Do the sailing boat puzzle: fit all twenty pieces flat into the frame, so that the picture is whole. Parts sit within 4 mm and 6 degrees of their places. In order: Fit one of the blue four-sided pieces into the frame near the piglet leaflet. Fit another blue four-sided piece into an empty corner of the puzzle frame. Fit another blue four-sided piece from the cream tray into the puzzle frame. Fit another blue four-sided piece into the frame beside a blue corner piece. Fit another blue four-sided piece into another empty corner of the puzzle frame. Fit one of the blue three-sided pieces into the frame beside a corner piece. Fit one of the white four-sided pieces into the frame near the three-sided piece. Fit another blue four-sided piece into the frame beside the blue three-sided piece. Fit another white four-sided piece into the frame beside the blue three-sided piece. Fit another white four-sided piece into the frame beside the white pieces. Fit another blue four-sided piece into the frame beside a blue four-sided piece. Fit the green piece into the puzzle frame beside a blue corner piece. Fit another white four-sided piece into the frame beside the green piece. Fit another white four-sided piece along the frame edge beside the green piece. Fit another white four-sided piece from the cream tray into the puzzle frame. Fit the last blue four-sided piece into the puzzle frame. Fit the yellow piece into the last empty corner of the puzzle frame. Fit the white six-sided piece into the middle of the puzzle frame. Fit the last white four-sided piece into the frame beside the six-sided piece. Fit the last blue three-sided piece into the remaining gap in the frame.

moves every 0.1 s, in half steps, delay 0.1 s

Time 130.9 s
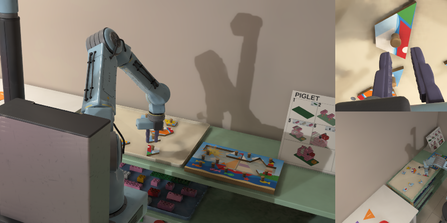C523 R501706647500600500403500475023e452600611

R500500500
hold
R500502500
R501510496
R504520491
R504526493
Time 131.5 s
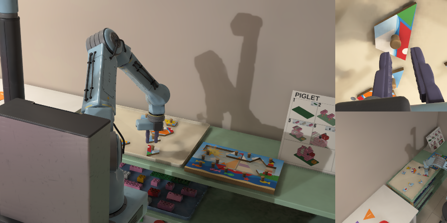C523 R501708646500600500403500475023e453601611

R503528496
R500522500
R500512500
hold
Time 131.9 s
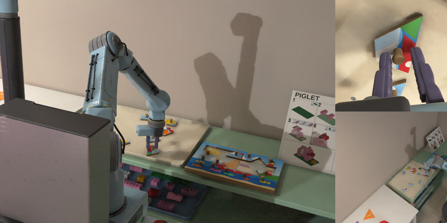C523 R501713645500600500403500475023e454604613

hold
R500500500500500500487
hold
hold
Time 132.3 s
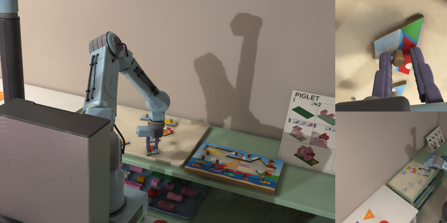C523 R502713645500600500403500475015e454604613

hold
R500498500
R500488500500500500497
R500474500500500500497
R502462500500500500506
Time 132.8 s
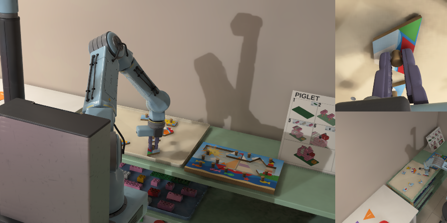C523 R502712645500600500403500475013e454602612

R507456497500498500500
R518458493500492500500
R533468486500488500500
R553484482500482500500
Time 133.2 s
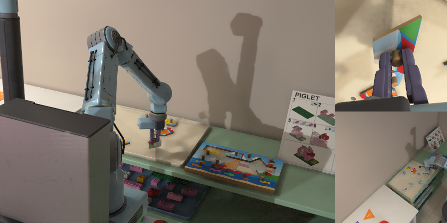C523 R504703644500600500404500471013e456596608

R568496475500474500500
R579500471500470500500
R588500469500466500500
R592500467500464500500
